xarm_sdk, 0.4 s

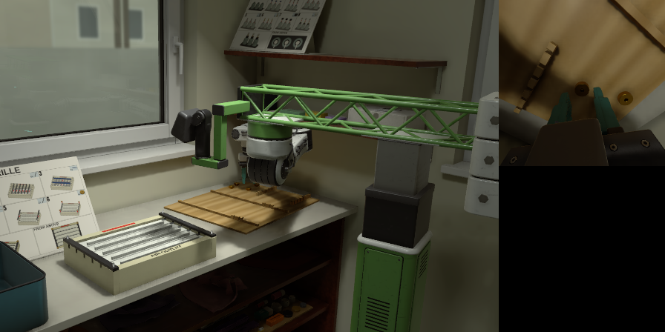R 719 -508 55, 0 0 -100, 76 64 0, 36. Base. Camera -445 1355 678, 51 -82 -25, -84 -54 3
arm.set_servo_cartesian([718.6, -507.9, 55.4, -179.9, -0.2, 130.1])
arm.set_gripper_position(325)
base.move(0.0, 0.0, 0.0)

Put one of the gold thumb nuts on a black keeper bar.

arm.set_servo_cartesian([718.8, -508.0, 37.9, -179.8, -0.2, 130.1])
base.move(0.1, 0.0, 0.0)
